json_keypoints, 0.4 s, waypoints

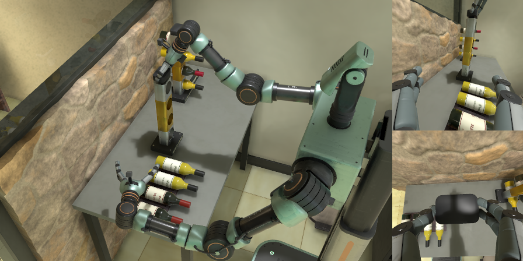R 755 -156 419, 50 6 -87, 9 -100 -1, 71, tips 0 -46 145, 12 43 147, -12 43 146. L 679 192 233, 41 -90 -12, -91 -41 0, 126, tips 0 75 145, 12 -74 147, -12 -74 147. Base. Camera 69 933 1327, 32 -64 -70, -90 -44 0
{"right": {"points": [695.5, -163.0, 522.7, 750.8, -110.9, 419.2, 759.3, -201.8, 418.3], "thumb": [0.0, -45.7, 145.4], "index": [11.5, 42.8, 146.5], "middle": [-11.5, 42.6, 146.5]}, "left": {"points": [629.8, 300.2, 247.9, 612.3, 161.6, 233.3, 745.4, 221.9, 232.8], "thumb": [0.0, 75.1, 145.4], "index": [11.5, -74.1, 146.5], "middle": [-11.5, -74.1, 146.5]}, "base": [0.0, 0.0, 0.000]}

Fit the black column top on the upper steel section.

{"right": {"points": [698.0, -162.9, 497.1, 753.8, -118.2, 393.3, 760.9, -194.7, 392.7], "thumb": [0.0, -8.5, 136.6], "index": [11.5, 12.8, 140.6], "middle": [-11.5, 12.2, 140.5]}, "left": {"points": [629.1, 300.4, 248.4, 611.7, 161.8, 233.8, 744.7, 222.1, 233.2]}, "base": [0.0, -0.1, 0.000]}
